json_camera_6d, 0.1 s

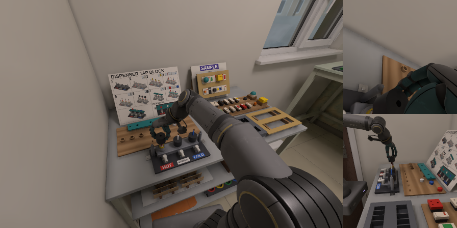R -45 97 547, 0 79 62, -97 -15 18, 36, tips 13 14 104, 18 63 105, 3 63 105. Camera 538, 0 -79 -62
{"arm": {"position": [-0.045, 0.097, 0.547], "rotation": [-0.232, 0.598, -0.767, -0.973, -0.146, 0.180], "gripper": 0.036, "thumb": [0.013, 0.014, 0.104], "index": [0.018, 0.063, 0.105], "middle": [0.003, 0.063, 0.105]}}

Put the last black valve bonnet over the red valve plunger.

{"arm": {"position": [-0.046, 0.109, 0.557], "rotation": [-0.232, 0.598, -0.767, -0.973, -0.145, 0.182], "gripper": 0.021, "thumb": [0.014, 0.025, 0.102], "index": [0.018, 0.055, 0.104], "middle": [0.003, 0.059, 0.105]}}
